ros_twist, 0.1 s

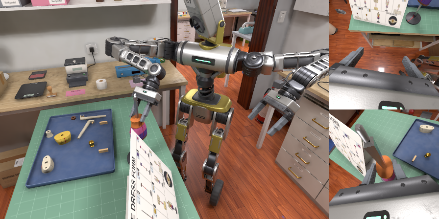R 501 -130 243, 70 -6 -71, -8 -100 0, 44. L 369 322 285, 50 -42 -76, -77 -62 -16, 110. Base. Camera 1057 302 751, -73 -40 -56, -48 88 0

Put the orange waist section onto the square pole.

right_twist: {linear: {x: 0.002, y: 0.003, z: -0.006}, angular: {x: 0.00, y: 0.00, z: 0.00}}
right_gripper: {position: 0.041}
left_twist: {linear: {x: 0.000, y: 0.000, z: 0.000}, angular: {x: 0.00, y: 0.00, z: 0.00}}
left_gripper: {position: 0.110}
cmd_vel: {linear: {x: 0.000, y: 0.000}, angular: {z: 0.00}}
